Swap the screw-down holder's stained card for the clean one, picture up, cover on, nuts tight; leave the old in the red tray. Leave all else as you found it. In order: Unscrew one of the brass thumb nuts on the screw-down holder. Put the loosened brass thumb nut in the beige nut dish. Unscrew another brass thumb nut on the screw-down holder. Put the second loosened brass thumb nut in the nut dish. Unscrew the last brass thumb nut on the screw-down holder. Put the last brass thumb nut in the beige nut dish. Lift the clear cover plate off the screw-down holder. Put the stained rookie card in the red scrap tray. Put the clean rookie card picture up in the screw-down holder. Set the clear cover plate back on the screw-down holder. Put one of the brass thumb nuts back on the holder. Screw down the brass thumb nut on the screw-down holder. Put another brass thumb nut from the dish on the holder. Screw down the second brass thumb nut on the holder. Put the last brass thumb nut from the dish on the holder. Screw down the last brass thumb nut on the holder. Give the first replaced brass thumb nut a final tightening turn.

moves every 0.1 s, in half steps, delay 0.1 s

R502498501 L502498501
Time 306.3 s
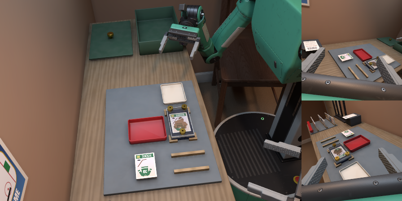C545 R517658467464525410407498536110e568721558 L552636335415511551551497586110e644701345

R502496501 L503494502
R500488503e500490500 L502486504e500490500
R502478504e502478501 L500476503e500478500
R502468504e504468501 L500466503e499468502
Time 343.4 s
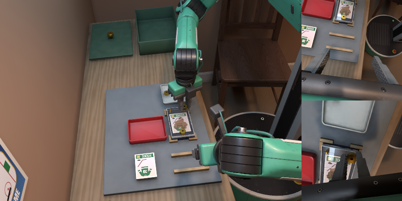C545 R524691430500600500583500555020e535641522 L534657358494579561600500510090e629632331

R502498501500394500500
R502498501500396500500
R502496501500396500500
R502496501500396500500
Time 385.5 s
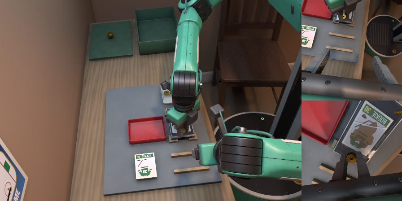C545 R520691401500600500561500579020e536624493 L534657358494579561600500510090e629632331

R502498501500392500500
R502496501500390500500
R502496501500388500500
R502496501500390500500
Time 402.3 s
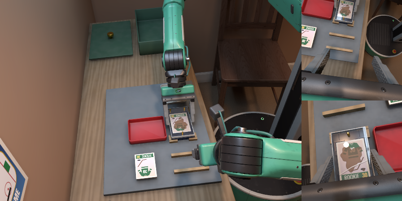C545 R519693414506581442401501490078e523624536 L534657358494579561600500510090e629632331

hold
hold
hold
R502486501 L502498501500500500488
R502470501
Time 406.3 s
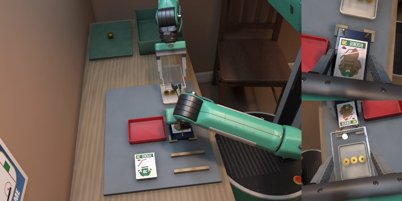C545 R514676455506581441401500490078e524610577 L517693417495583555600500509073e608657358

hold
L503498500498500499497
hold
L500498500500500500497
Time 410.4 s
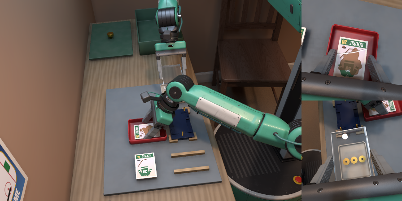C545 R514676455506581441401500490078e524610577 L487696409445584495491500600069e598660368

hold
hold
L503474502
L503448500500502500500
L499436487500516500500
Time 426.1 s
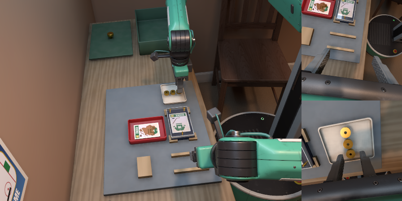C545 R521691457500600500490500600034e526628549 L533659358494579561600500510090e629607320

R500518500
R502512501
R502506504
hold
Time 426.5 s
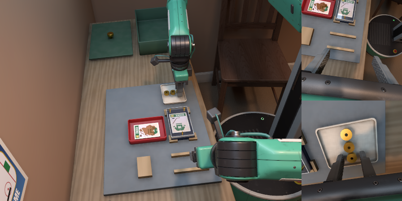C545 R521696456500600500490500600034e526630549 L533659358494579561600500510090e629607320

R502500501
R502500501500500500466
hold
hold
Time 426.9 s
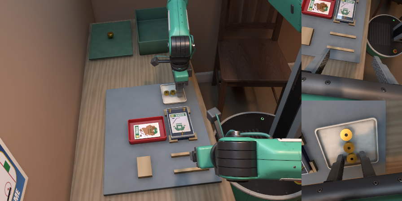C545 R521696456500600500490500600024e527630548 L533659358494579561600500510090e629607320

hold
hold
hold
R502476501499492502500
R502454501499476502500
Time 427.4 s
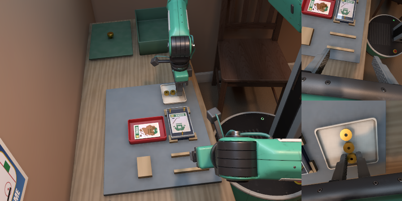C545 R521696456500600500489500599020e527630549 L533659358494579561600500510090e629607320

R500444500500444500500
R499448494501416498500
R498466486501402498500
R495482479500398500500
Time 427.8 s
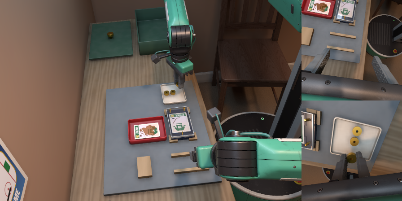C545 R520685455500600500444500583020e522622548 L533659358494579561600500510090e629607320

R493492478500400500500
R492496477500400500500
R492498477500398500500
R492498477500396500500
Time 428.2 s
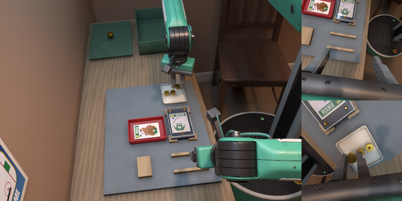C545 R518684450500600500402500520020e518615543 L533659358494579561600500510090e629607320

R493496475500396500500
R492496477500398500500
R492496477500400500500
R493498475498398499500
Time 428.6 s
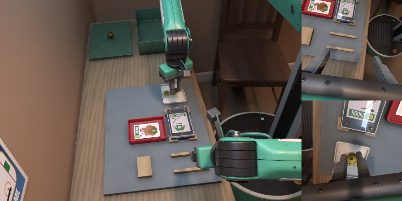C545 R516684445500600501412500453020e516609536 L533659358494579561600500510090e629607320

R493496475500398500500
R492496477500398500500
R492496477500396500500
R493498475500396500500
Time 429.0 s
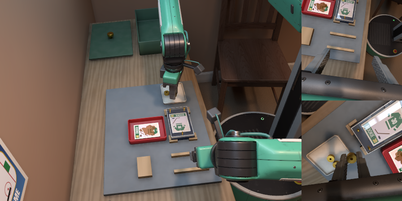C545 R514684438500600500480500402020e516604529 L533659358494579561600500510090e629607320

R493498475499398502500
R492496477500398500500
R490496479502402501500
R493496478500406500500
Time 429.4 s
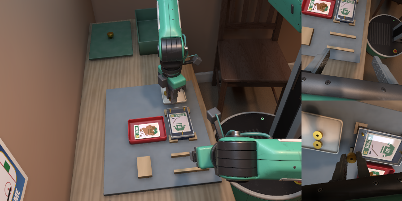C545 R512683433500600500554500416020e516601523 L533659358494579561600500510090e629607320

R497498483499424502500
R497498491499446502500
R500496497500472500500
R500496500
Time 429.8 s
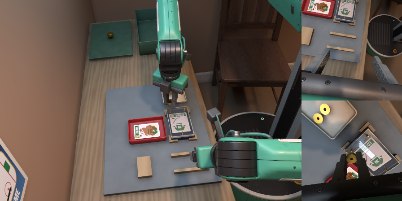C545 R511683429500600500588500453020e516599518 L533659358494579561600500510090e629607320

hold
hold
hold
R502510504
R500522503
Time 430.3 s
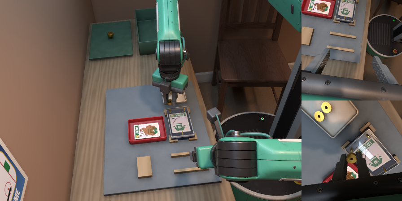C545 R510683429500600500589500454020e516599518 L533659358494579561600500510090e629607320

R502524501
R502518501
R503516502
R502512504
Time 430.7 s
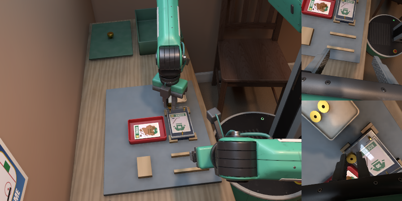C545 R510689429500600500589500454020e517602517 L533659358494579561600500510090e629607320

R500508503
R502508501
hold
hold
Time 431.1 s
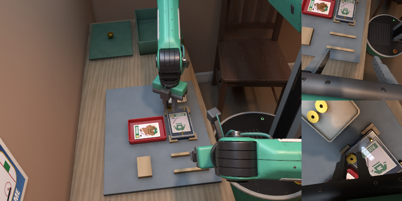C545 R510691429500600500589500454020e518604517 L533659358494579561600500510090e629607320

hold
R502498501500544500500
R503498502500588500500
R503498502499604502500
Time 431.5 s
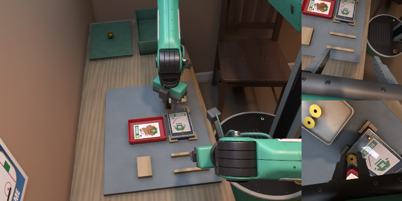C545 R510691429500600500576500435020e518604517 L533659358494579561600500510090e629607320

R502498501499604502500
R502498501500604500500
R502498501498604499500
R502498501497606500500
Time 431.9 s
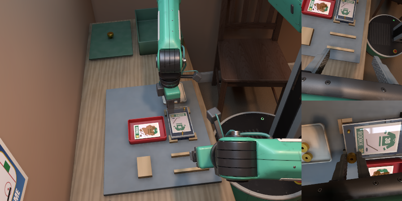C545 R510691429500600500507500400020e518606517 L533659358494579561600500510090e629607320

R500498503499604502500
R500500503500606500500
R500500503497604500500
R500500503497604500500e507526505
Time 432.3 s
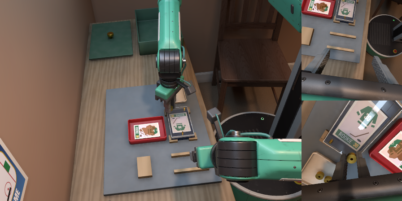C545 R510691429500600501433501426020e519609518 L533659358494579561600500510090e629607320

R500500503500604500500
R502500501500606500500
R502500501499604502500
R502500501499604502500
